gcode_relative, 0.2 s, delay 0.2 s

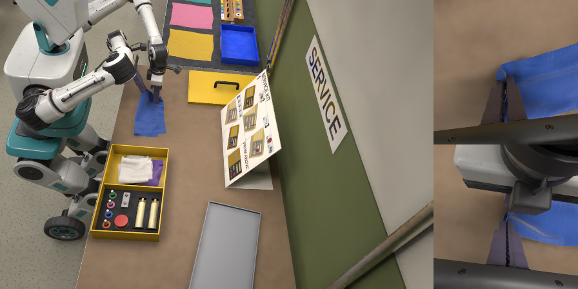R 353 127 65, 36 -4 -93, -3 -100 3, 2. L 412 114 16, -5 -1 -100, -3 -100 1, 6. Base. Camera 494 -1046 1131, 13 63 -77, 99 -4 13

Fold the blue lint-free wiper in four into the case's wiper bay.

T1 G91 G1 X0.0 Y0.0 Z0.0 A0.0 B0.0 C0.0 S0.3
T2 G91 G1 X0.0 Y0.0 Z0.0 A0.0 B0.0 C0.0 S4.2
